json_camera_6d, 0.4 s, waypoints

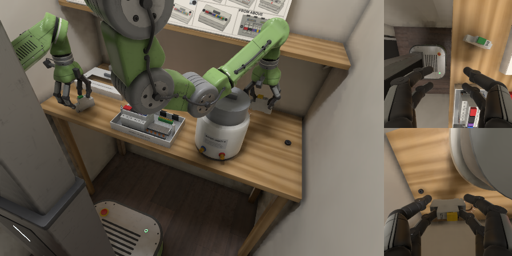R 260 -103 835, 7 69 72, -87 -30 38, 61, tips 19 -39 147, 18 39 146, -18 28 149, -18 -28 149. L -435 -110 834, -9 73 68, 35 -62 71, 58, tips 18 37 146, 18 -36 147, -18 -38 147, -18 38 147. Base. Camera 1442, 8 -73 -68
{"right": {"position": [0.260, -0.103, 0.835], "rotation": [-0.482, 0.652, -0.585, -0.873, -0.304, 0.380], "gripper": 0.061, "thumb": [0.019, -0.039, 0.147], "index": [0.018, 0.039, 0.146], "middle": [-0.018, 0.028, 0.149], "ring": [-0.018, -0.028, 0.149]}, "left": {"position": [-0.435, -0.110, 0.834], "rotation": [-0.933, -0.299, 0.202, 0.350, -0.615, 0.706], "gripper": 0.058, "thumb": [0.018, 0.037, 0.146], "index": [0.018, -0.036, 0.147], "middle": [-0.018, -0.038, 0.147], "ring": [-0.018, 0.038, 0.147]}, "base": [0.000, 0.000, 0.000]}

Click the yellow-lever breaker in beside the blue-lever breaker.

{"right": {"position": [0.168, -0.161, 0.857], "rotation": [-0.283, 0.722, -0.631, -0.949, -0.116, 0.293], "gripper": 0.062, "thumb": [0.019, -0.039, 0.147], "index": [0.018, 0.039, 0.146], "middle": [-0.018, 0.013, 0.146], "ring": [-0.018, -0.014, 0.146]}, "left": {"position": [-0.435, -0.110, 0.834], "rotation": [-0.933, -0.297, 0.204, 0.351, -0.617, 0.705], "gripper": 0.058, "thumb": [0.018, 0.037, 0.146], "index": [0.018, -0.036, 0.147], "middle": [-0.018, -0.038, 0.147], "ring": [-0.018, 0.038, 0.147]}, "base": [0.000, 0.000, 0.000]}
